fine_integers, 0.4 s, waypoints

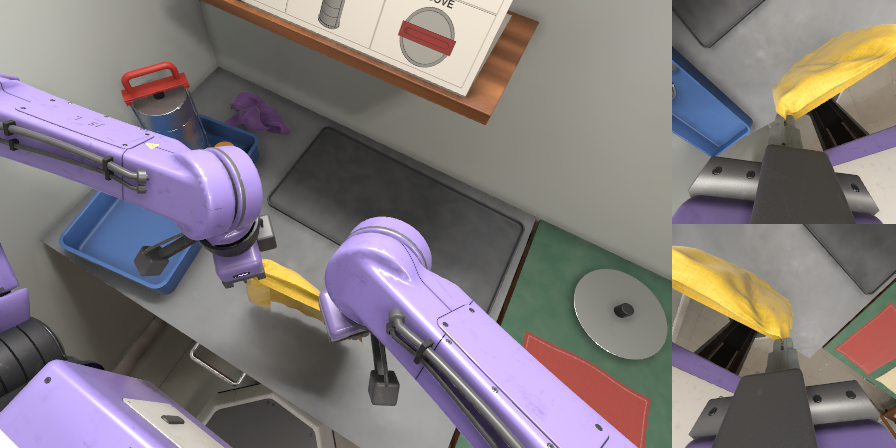R 342 -59 273, 0 0 -100, 77 -64 0, 2. L 325 112 272, 1 1 -100, -64 -77 -1, 3. Base. Camera 219 -79 798, 40 22 -89, 55 -84 4
34239,-5901,27258,28392,13376,-71,186,32521,11162,27218,-29479,10642,-42,261,0,0,0

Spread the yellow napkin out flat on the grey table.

33350,-5236,23184,28445,13385,-84,0,31702,11874,23151,-29446,10648,41,0,1,-1,1
